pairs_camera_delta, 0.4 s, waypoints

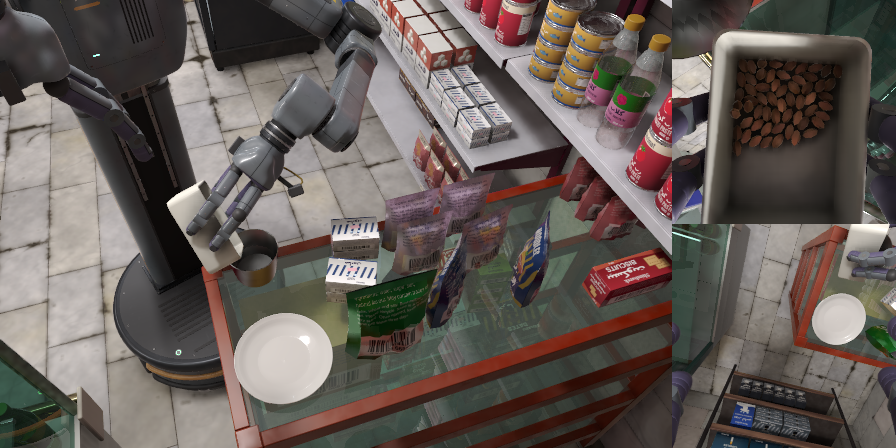R -300 -58 583, 1 64 77, 82 -45 36, 151, tips 22 -87 176, 22 87 176, -22 87 176, -22 -87 176. L -218 3 937, -62 78 9, 14 22 -96, 94, tips 22 59 176, 22 -54 176, -22 -56 176, -22 57 176. Camera 884, 0 -64 -77

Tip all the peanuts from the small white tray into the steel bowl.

R: position x=+0 y=+0 z=+0 rotation rx=-0.1 ry=+0.0 rz=+0.0 | L: position x=+14 y=+0 z=+1 rotation rx=-5.1 ry=-11.3 rz=+1.2 grip=-15 thumb thumb_x=+0 thumb_y=-16 thumb_z=+0 index index_x=+0 index_y=+24 index_z=-2 middle middle_x=+0 middle_y=+25 middle_z=-2 ring ring_x=+0 ring_y=-28 ring_z=-2
